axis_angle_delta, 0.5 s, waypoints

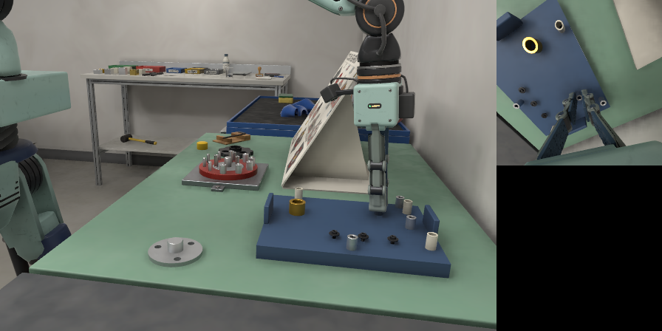R 737 -25 900, 10 -2 -99, 25 97 0, 13. Base. Camera 623 -681 1137, -14 95 -29, 99 15 2

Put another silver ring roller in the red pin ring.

position: -3.3 1.7 4.9; rotation: -0.21 0.75 0.62 0.8; gripper: 1.1
base: 0.0 0.0 0.0
